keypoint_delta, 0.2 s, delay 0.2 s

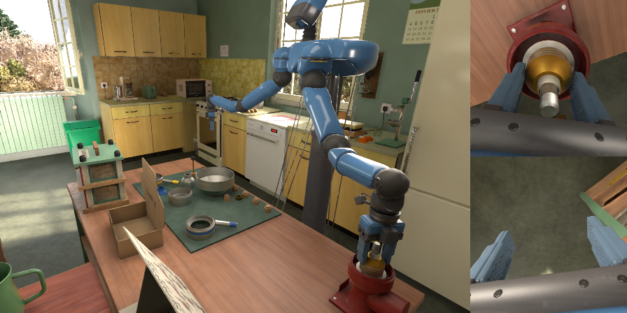R -175 499 2074, 0 100 0, 14 0 -99, 94. L 387 501 604, 0 100 0, 100 0 7, 58. Base. Camera 1453, 1 34 94, 100 -2 0

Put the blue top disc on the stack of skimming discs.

R500500500 L500500501515500500485500498 B500500500
